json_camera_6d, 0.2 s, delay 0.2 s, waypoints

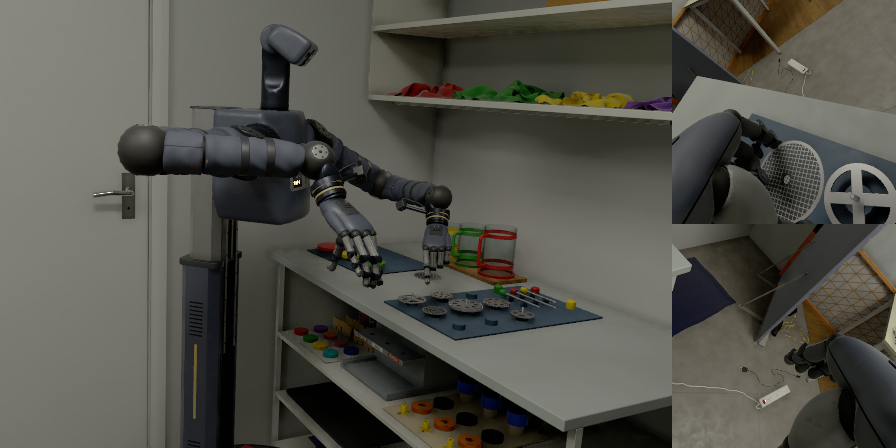R 33 89 1290, -6 98 19, 68 18 -71, 96, tips 15 -12 123, 21 106 124, 4 106 125, -13 107 122, -28 104 102. L 245 136 1870, -5 98 18, 14 -17 98, 47, tips 15 -8 124, 15 -97 125, 6 -44 71, -10 -40 63, -21 -39 57. Base. Camera 565, 5 -98 -19
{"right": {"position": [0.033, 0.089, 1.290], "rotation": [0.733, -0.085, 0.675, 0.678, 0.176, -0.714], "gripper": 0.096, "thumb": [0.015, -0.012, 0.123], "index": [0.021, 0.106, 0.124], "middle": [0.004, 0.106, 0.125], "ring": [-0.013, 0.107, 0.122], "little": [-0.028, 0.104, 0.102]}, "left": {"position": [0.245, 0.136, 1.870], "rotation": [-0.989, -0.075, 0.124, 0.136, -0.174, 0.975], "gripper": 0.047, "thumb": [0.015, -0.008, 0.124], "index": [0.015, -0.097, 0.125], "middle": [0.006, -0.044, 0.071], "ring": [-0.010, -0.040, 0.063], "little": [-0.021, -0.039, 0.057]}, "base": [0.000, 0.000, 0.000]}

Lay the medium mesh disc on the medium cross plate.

{"right": {"position": [0.034, 0.089, 1.291], "rotation": [0.733, -0.084, 0.675, 0.678, 0.175, -0.714], "gripper": 0.096, "thumb": [0.015, -0.012, 0.123], "index": [0.021, 0.106, 0.124], "middle": [0.004, 0.106, 0.125], "ring": [-0.013, 0.107, 0.122], "little": [-0.028, 0.104, 0.102]}, "left": {"position": [0.228, 0.127, 1.881], "rotation": [-0.954, -0.104, 0.283, 0.297, -0.159, 0.942], "gripper": 0.032, "thumb": [0.015, -0.011, 0.124], "index": [0.015, -0.093, 0.126], "middle": [0.006, -0.044, 0.071], "ring": [-0.010, -0.041, 0.063], "little": [-0.021, -0.039, 0.058]}, "base": [0.000, 0.000, 0.000]}
